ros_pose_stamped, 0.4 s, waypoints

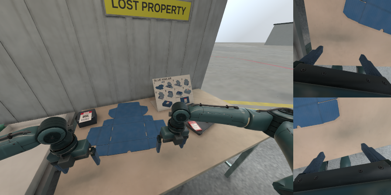R 372 -192 126, -1 7 -100, 1 -100 -7, 110. L 376 188 129, 0 -7 -100, 0 -100 7, 110. Base. Head -13 30. Camera 118 -20 563, 85 -19 -50, -22 -98 0
right_pose: {position: {x: 0.3719, y: -0.1916, z: 0.1263}, orientation: {x: -0.999, y: -0.006, z: 0.004, w: 0.036}}
right_gripper: {position: 0.1100}
left_pose: {position: {x: 0.3758, y: 0.1878, z: 0.1291}, orientation: {x: 0.999, y: 0.000, z: 0.002, w: 0.034}}
left_gripper: {position: 0.1100}
base: {forward: 0.0000, left: 0.0000, turn_left: 0.000}
head: {pan: -0.223, tilt: 0.520}

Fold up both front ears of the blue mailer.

right_pose: {position: {x: 0.3717, y: -0.1918, z: 0.1262}, orientation: {x: -0.999, y: -0.006, z: 0.004, w: 0.036}}
left_pose: {position: {x: 0.3761, y: 0.1885, z: 0.1298}, orientation: {x: 0.999, y: -0.002, z: 0.002, w: 0.032}}
base: {forward: 0.0673, left: -0.0295, turn_left: -0.006}
